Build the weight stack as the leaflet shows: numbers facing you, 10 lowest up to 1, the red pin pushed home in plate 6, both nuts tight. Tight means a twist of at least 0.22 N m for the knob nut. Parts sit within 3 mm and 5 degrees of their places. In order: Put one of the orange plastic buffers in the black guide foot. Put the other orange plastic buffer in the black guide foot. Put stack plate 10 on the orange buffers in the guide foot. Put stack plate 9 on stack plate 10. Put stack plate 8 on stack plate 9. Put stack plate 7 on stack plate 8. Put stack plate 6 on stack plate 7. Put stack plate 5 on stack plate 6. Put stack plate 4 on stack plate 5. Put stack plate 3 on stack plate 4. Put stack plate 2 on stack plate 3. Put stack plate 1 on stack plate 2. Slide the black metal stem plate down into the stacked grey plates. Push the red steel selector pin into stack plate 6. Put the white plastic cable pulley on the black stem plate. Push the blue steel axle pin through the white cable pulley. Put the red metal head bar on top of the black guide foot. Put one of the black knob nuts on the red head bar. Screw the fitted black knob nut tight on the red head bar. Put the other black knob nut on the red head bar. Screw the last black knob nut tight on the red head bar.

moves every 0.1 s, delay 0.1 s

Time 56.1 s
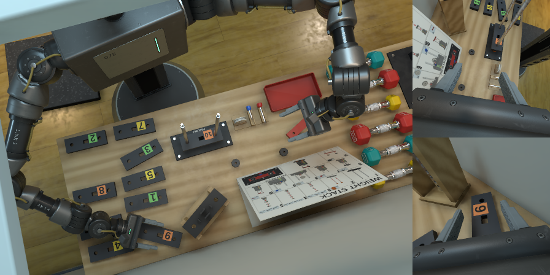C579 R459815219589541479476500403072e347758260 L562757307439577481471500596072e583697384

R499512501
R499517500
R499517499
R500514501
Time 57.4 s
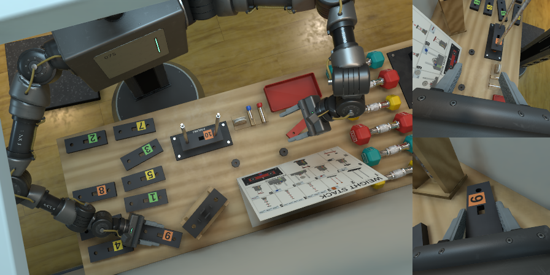C579 R458824219589541479477500403056e350763261 L562757307439577481471500596072e583697384

R500500501500500500490
R500500501500500500490
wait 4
R496496501
R492492503500499500500
R487483504
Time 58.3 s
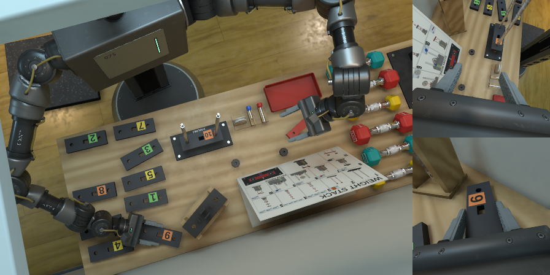C579 R458824219589541479477500403056e349762261 L562757307439577482471500596072e583697384

R485473507500498499500
R485463511499498498500e477476502
R488456517499496498500e476473503
R494450522499495498500
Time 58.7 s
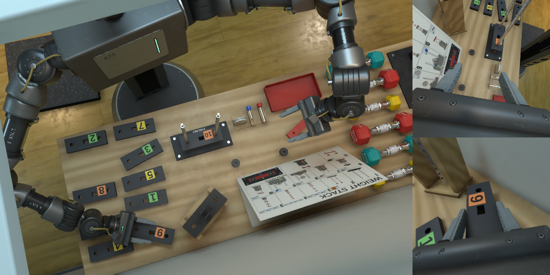C579 R451814223589542481479500402056e342756262 L562757307439577482471500596072e583697384

R500449525499495499500
R507449528500495499500
R511448530500494498500
R513448531500494498500
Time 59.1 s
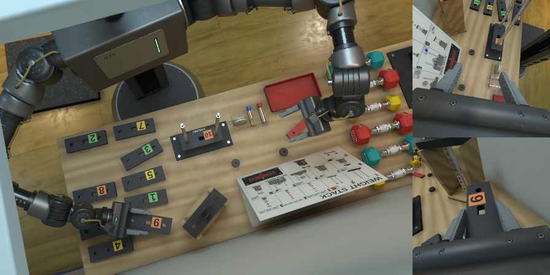C579 R452795233590542488486500401056e334746264 L562757307439577482471500596072e583697384

R513448531499494498500
R512448531499494498500e500476498
R512448531500494498500
R512449531500494499500
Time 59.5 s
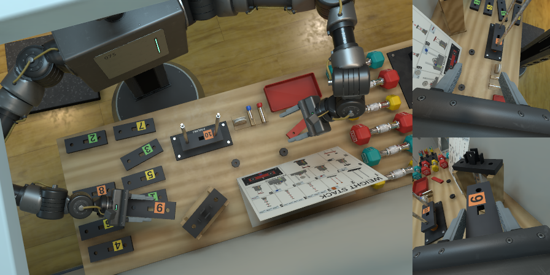C579 R457776245591541495495500400056e333737263 L562757307439577482471500596072e583697384

R513450531500494499500
R513450532500494499500
R513453533500494499500
R514456536500494498500e512476496
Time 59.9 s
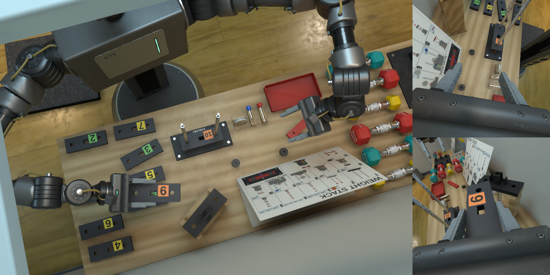C579 R462756258591541503503501400056e335727262 L562757307439577482471500596072e583697384

R515459538500495498500e515474496
R516460541499495499500e518474495
R516463543500494499500e521474496
R517465544500494499500e524471497
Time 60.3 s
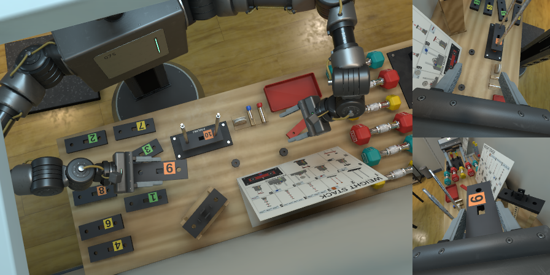C579 R468740274591541509510500401056e342716260 L562757307439577482471500596072e583697384

R517467544500494499500e525470498
R517468544500494499500e528472499
R518471542500494499500e530473500
R522478539500494498500e535477500
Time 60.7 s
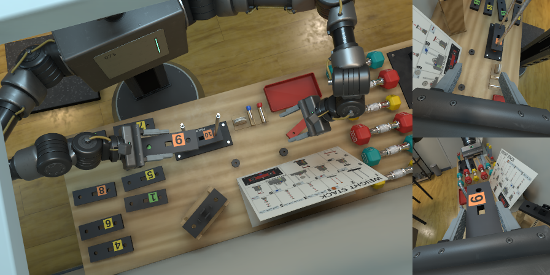C579 R476728292590541517519500402056e353704259 L562757307439577482471500596072e583697384

R526487533500495498500e538484498
R529498527501495499500e541493497
R530505521500496499500e541500496
R528511515500497499500e536505496
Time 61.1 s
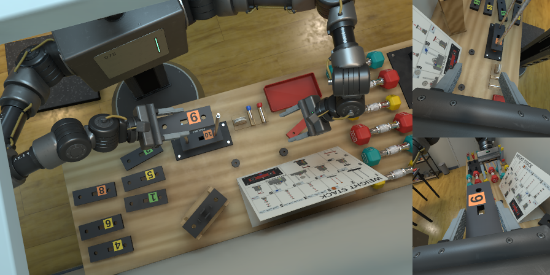C579 R487725305588540524526500403056e368697258 L562757307439577481471500596072e583697384

R523511510500498499500
R515509505
R508504502
R502501501
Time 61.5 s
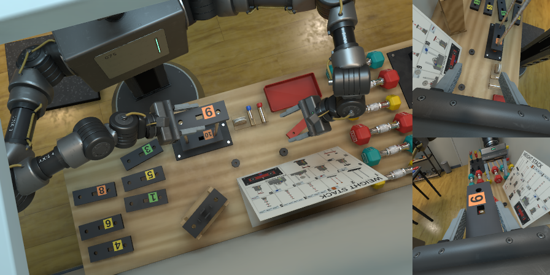C579 R496730309588540526528500404056e382698257 L562757307439577481471500596072e583697384

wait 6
R499497500
hold
hold
R499497501
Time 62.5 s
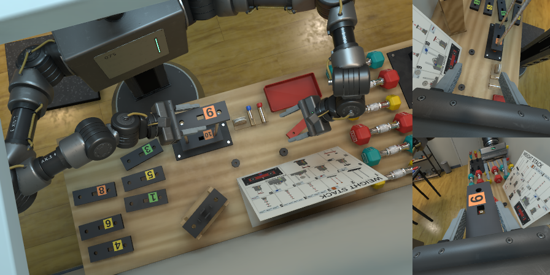C579 R496730309588540526528500404056e383699257 L562757307439577482471500596072e583697384

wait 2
R498501501500499499500
R498506501
R498511500
R499513500500500500500
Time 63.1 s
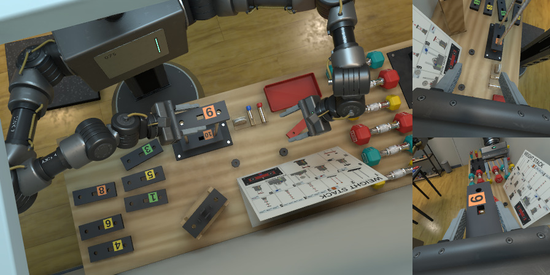C579 R496731309588540527529500404056e383700256 L562757307439577481471500596072e583697384

R499514501
R499513501
R499511501
R499507501
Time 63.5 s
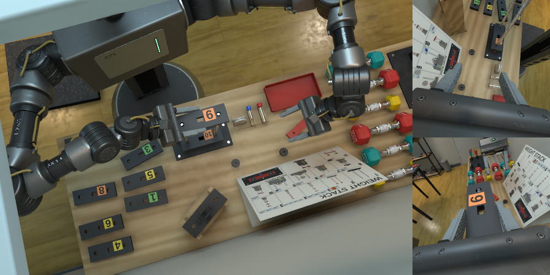C579 R496738309587541526529500404056e384705255 L562757307439577481471500596072e583697384

R499503501
hold
hold
hold
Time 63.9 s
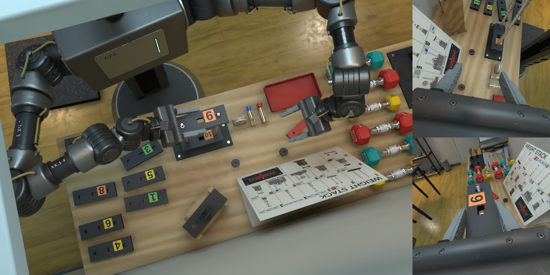C579 R496740309587541526529500404056e384707254 L562757307439577481471500596072e583697384

R499502500
R499507500
R498516500e501512498
R498523501
R499533501
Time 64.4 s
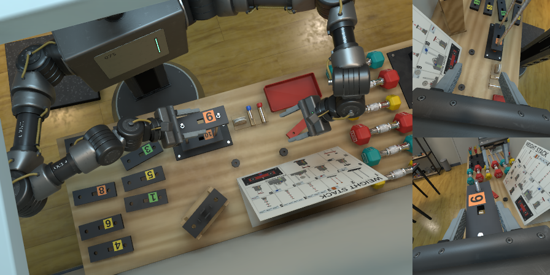C579 R496744309587541526529500404056e385710254 L562757307439577481471500596072e583697384

R499542501
R499547500
R498550501e498549498
R498551501
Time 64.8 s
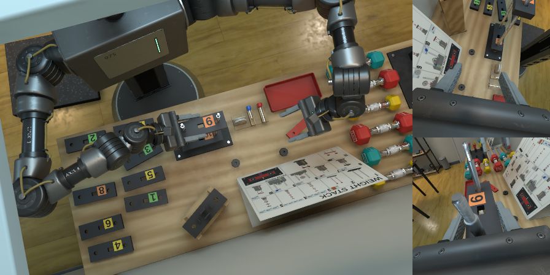C579 R496761309587541526529500404056e386726252 L562757307439577481471500596072e583697384

R499550501
R499549501
R499547501
R498545501e493541510
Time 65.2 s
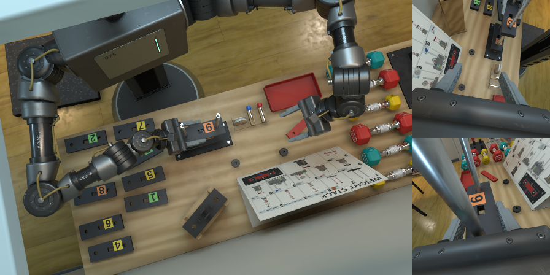C579 R496783309587541526529500404056e385748253 L562757307439577481471500596072e583697384

R498544501e492536510
R498538501
R499531501
R499519501
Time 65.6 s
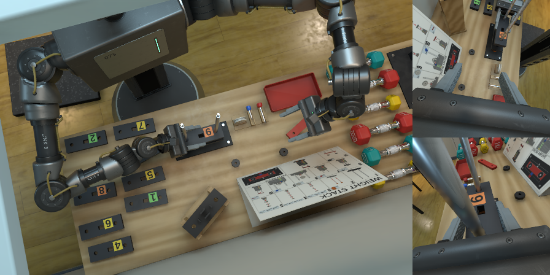C579 R496802309587541526529500404056e382763257 L562757307439577482471500596072e583697384

R499511501
R499504501
R499501500
hold
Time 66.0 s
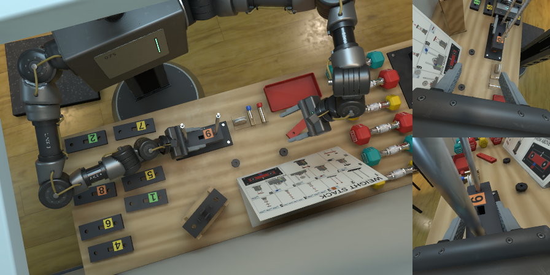C579 R496809309587541526529500404056e381769259 L562757307439577482471500596072e583697384

hold
R499499501500500500516
hold
hold
R499502500
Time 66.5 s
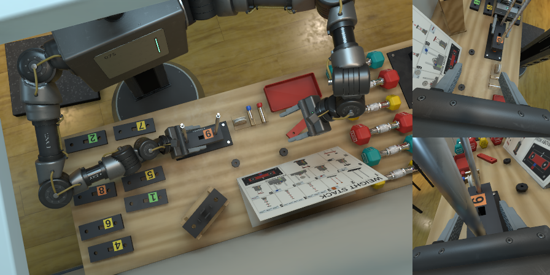C579 R496808309587541526529500404072e381769259 L562757307439577481471500596072e583697384

R499498500
R499490499
R494482496
R485478493
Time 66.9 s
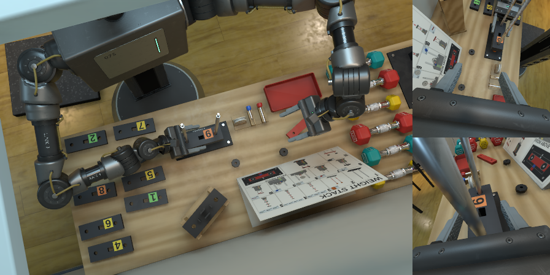C579 R496806309587541526529500404072e381768259 L562757307439577481471500596072e583697384

R472483486
R459491479e453484498
R449500474500501500500e440486503
R443506471e433488510
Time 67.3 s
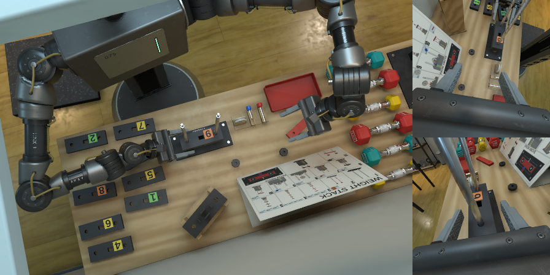C579 R483800302587541526529500404072e369761256 L562757307439577481471500596072e583697384

R442510470501501500500e432490516
R441511469e435487520
R441511470500501500500e440485523
R441510469e444482525
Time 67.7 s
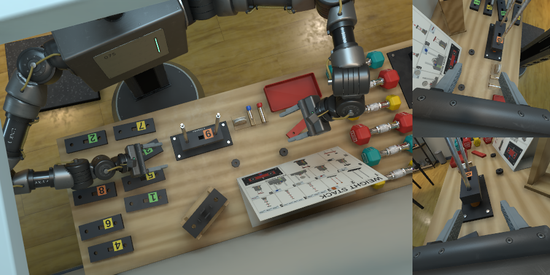C579 R459804290588541525527500404072e342756262 L562757307439577481471500596072e583697384

R441511469500501500500e450484527
R441510469e457484527
R442511470500501500500e463485526
R441510469
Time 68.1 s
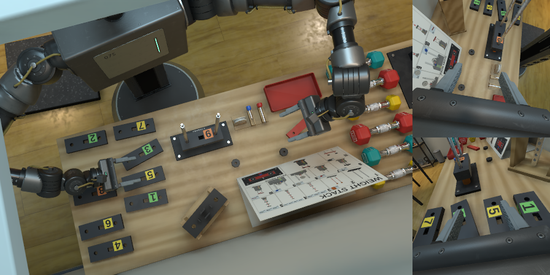C579 R434808277588541524526500403072e321749273 L562757307439577481471500596072e583697384

R442511470500501500500
R442510470
R445510472500501500500
R452509475
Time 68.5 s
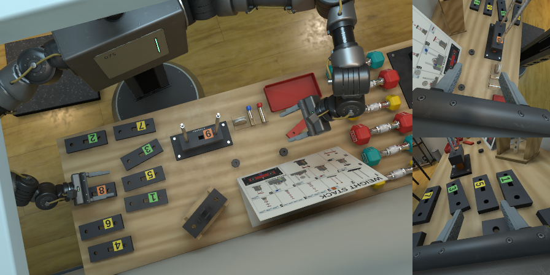C579 R410812264589541522524500403072e309744283 L562757307439577481471500596072e583697384

R462507480
R475505486
R487503493
hold
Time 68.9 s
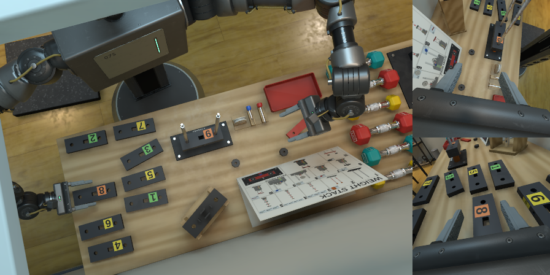C579 R396815257589541522524500403072e305742287 L562757307439577481471500596072e583697384

hold
hold
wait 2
R501500499
hold
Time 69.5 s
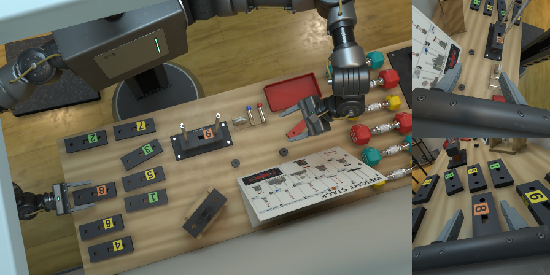C579 R395815257589541522524500403072e305742287 L562757307439577481471500596072e583697384

hold
hold
R500506500
R500512500
R500516500
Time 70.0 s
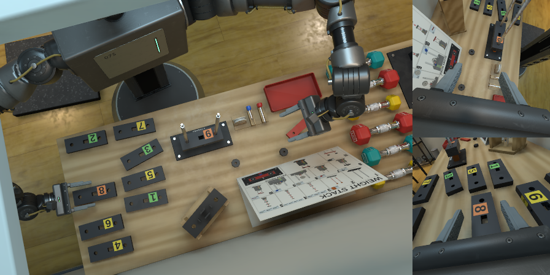C579 R395816257589541522524500403072e306743286 L562757307439577481471500596072e583697384

R499517500
R499514500
R500509501
hold
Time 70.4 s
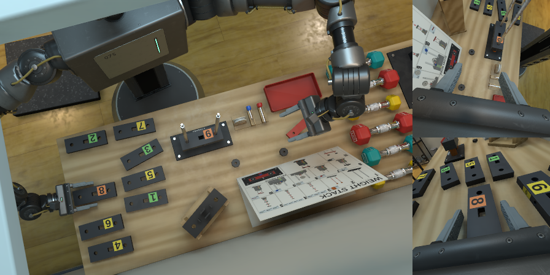C579 R395822257589541522524500403072e308746284 L562757307439577481471500596072e583697384

hold
hold
R500500500500500500460
R500500500500500500460
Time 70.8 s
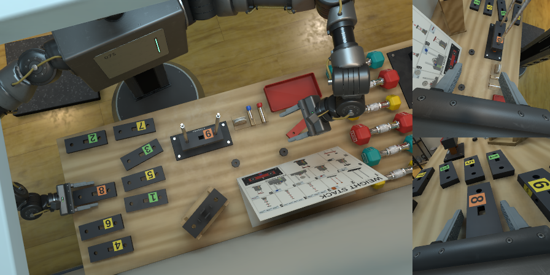C579 R395823257589541522524500403072e308746284 L562757307439577481471500596072e583697384

R500500500500500500460
R500500500500500500460
R500500500500500500490
R500500500500500500490
R500500500500500500490
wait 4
R500494500
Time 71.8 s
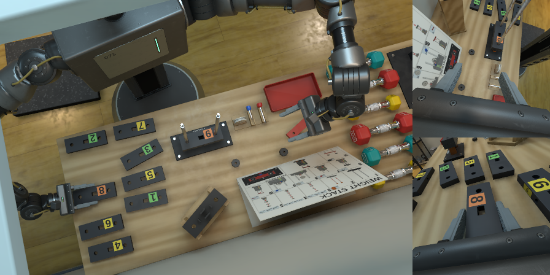C579 R395823257589541522524500403056e308746284 L562757307439577481471500596072e583697384

R501488500
R504477502
R507467505
R512457509
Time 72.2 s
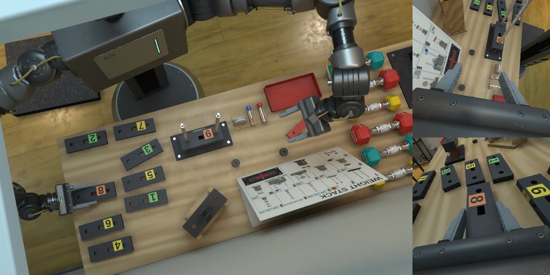C579 R396818257588541522524500403056e307744285 L561757307439577482471500596072e583697384

R517452511500499498500
R523451515
R528452518
R530453519500499499500
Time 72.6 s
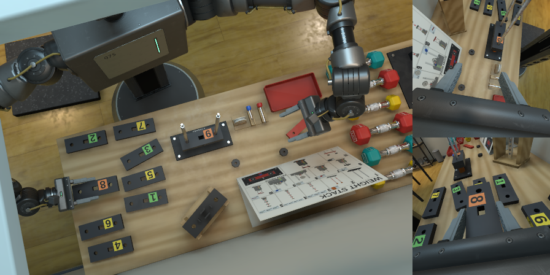C579 R404800262588541522524500403056e303739290 L562757307439577482471500596072e583697384

R530453520
R530453520e503490495 Le500500499
R531453521501499498500
R531453521
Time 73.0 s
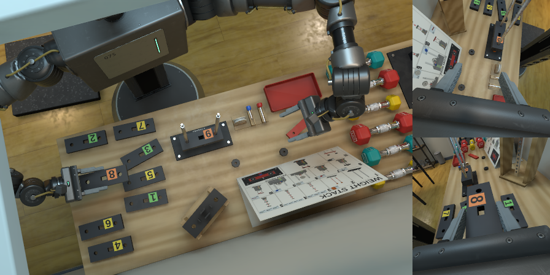C579 R417782270588541523525500403056e302735290 L562757307439577482471500596072e583697384

R531453521500499499500
R531453520500499499500
R531453520
R531453520
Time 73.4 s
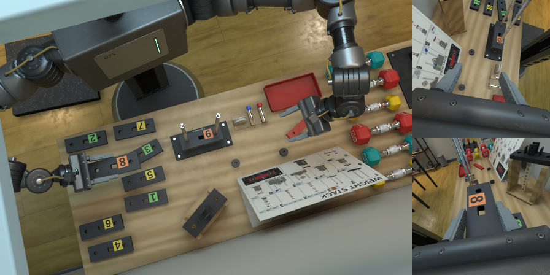C579 R430763278588541524526500403056e307732284 L562757307439577482471500596072e583697384

R531453520500499499500
R531453520e527478476
R531453520500499498500e529473478
R531452521500499498500
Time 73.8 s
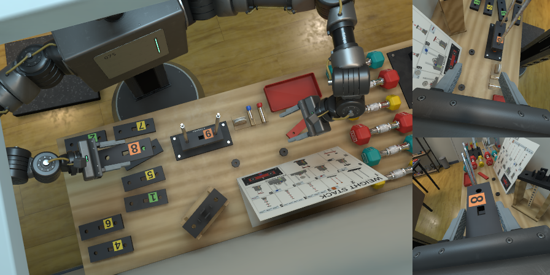C579 R443745286588541525527500404056e317725274 L562757307439577482471500596072e583697384

R531454521
R532459520500499499500
R535463519
R538473519e546471485
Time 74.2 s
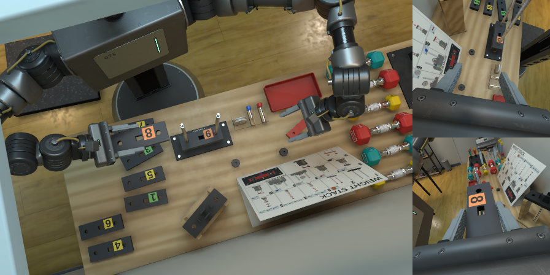C579 R456728295588540526528500404056e332712266 L562757307439577482471500596072e583697384

R542483518e550475486
R546496518e556483485
R548505516e559492486
R548510515e559497489
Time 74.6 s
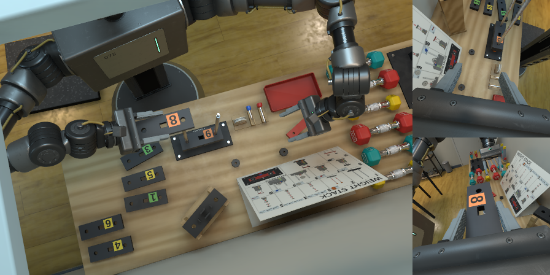C579 R474723302588540526529500404056e353702259 L562757307439577481471500596072e583697384

R546512513e556499493
R538510511e547502496
R529508509e536503498
R518504506e523503499
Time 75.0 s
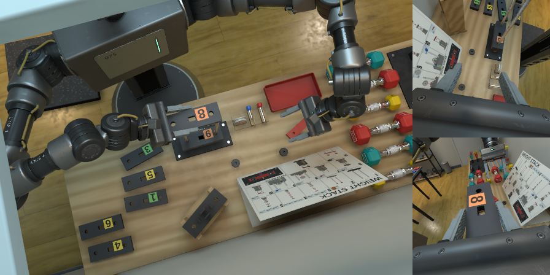C579 R492728308588540526529500404056e376701256 L562757307439577481471500596072e583697384

R510502503e513503500
Re504502500
R500499499
hold
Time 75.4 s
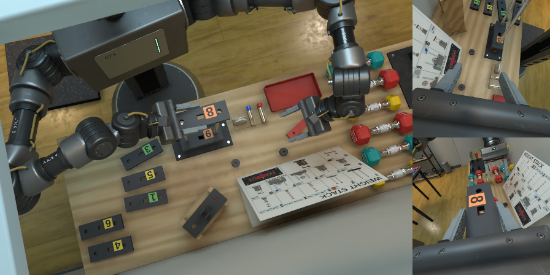C579 R497730309588540526529500404056e384701256 L562757307439577482471500596072e583698384

R499498500
hold
hold
hold
R498497501
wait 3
R499501500
R499506500
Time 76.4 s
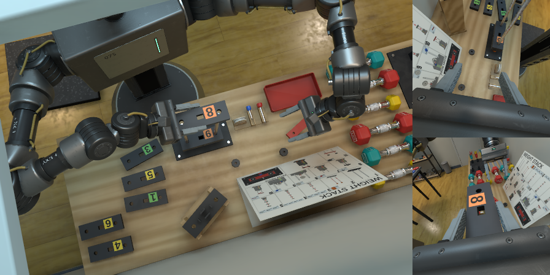C579 R497730309588540526528500404056e383701256 L562757307439577481471500596072e583698384

R498511500
R498513501
R499514501500499500500
R499514501
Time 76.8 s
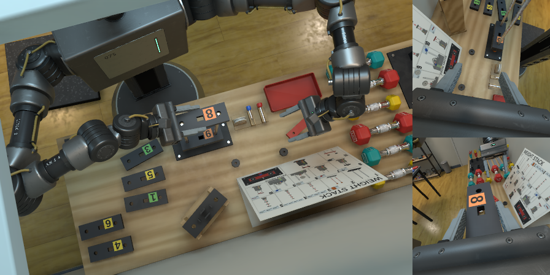C579 R496734309588540526528500404056e384705255 L562757307439577481471500596072e583698384

R499511501
R499507501
hold
R499499500
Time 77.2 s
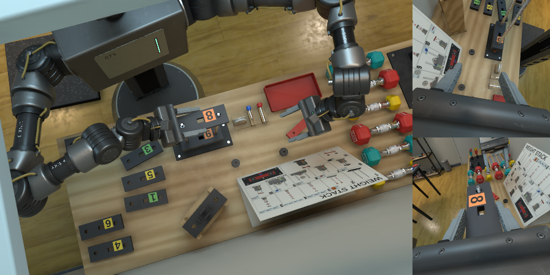C579 R497740309587541527529500404056e385710254 L562757307439577481471500596072e583697384

hold
hold
R499502501
R499509501e499507498
R498519501501500499500e500517497
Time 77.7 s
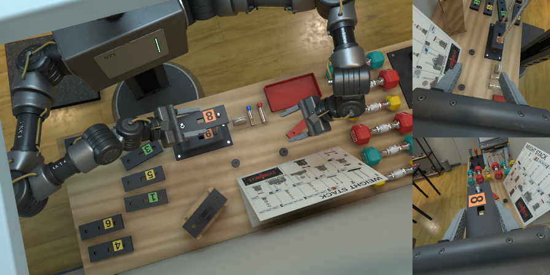C579 R497740309587541527529500404056e385710254 L562757307439577481471500596072e583697384

R499528500e502527496
R499538500e502538495
R499547500e502546495
R498551501
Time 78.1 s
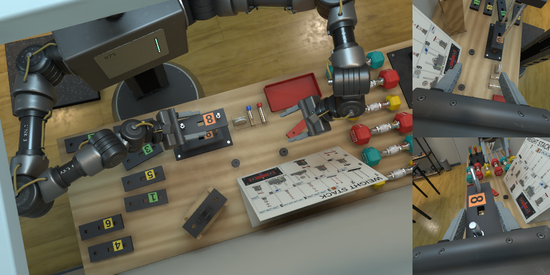C579 R497752309588540527529500404056e386720252 L562757307439577481471500596072e583697384

R498553501
R498554501
R499554501
R499551501e493548509
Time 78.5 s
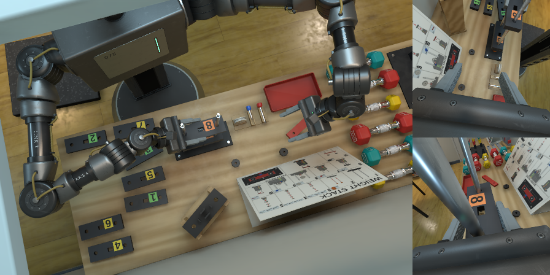C579 R497775309588540527529500404056e385743252 L562757307439577481471500596072e583697384

R498549501e492542510
R498543501e493535510
R499535501
R499523501
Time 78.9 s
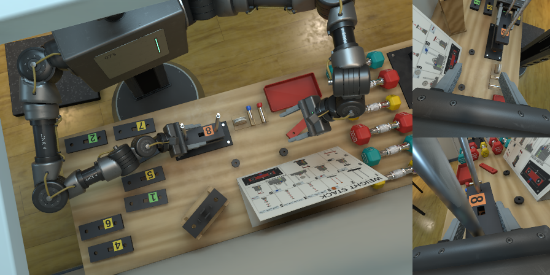C579 R497796309588540527529500404056e382762256 L562757307439577481471500596072e583698384

R499515501
R499507500
hold
R499498500
